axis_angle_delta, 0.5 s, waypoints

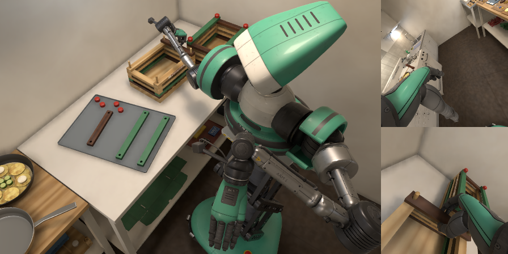R -211 -761 147, 0 0 -100, -98 -20 0, 25, tips 15 27 124, 24 67 125, 6 67 125, -10 43 56, -20 38 57. L 409 198 450, 0 1 -100, -87 -50 0, 96, tips 15 12 123, 21 -106 124, 4 -106 125, -13 -107 122, -28 -104 102. Base. Camera 674 420 1244, -40 -49 -77, -76 65 -3

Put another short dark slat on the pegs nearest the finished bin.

right position: -0.1 0.0 -0.1; gripper: 2.8; thumb: 0.0 -0.2 0.0; index: 0.0 0.2 0.0; middle: 0.0 0.2 0.0; ring: 0.0 0.0 0.0; little: 0.0 0.0 0.0
